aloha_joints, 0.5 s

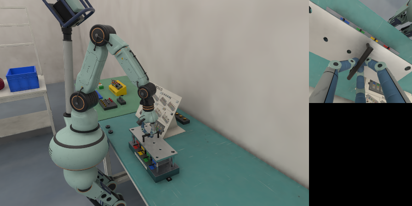R joints 48 12 128 11 34 -146, 245 -277 161, 3 -2 -100, 0 100 -2, 0, tips 0 -12 145, 6 2 145, -4 2 146. Torso joints 280. Base. Camera -199 -1156 765, 44 81 -39, 88 -48 -2
[0.832, 0.207, 2.231, 0.192, 0.585, -2.554, 0.00, 0.000, -0.012, 0.145, 0.006, 0.002, 0.145, -0.004, 0.002, 0.146, 0.280, 0.000, 0.000, 0.000]

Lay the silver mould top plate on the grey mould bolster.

[0.830, 0.225, 2.242, 0.199, 0.554, -2.562, 0.21, 0.000, 0.011, 0.130, -0.024, -0.014, 0.117, 0.027, -0.016, 0.116, 0.281, 0.000, 0.000, 0.000]
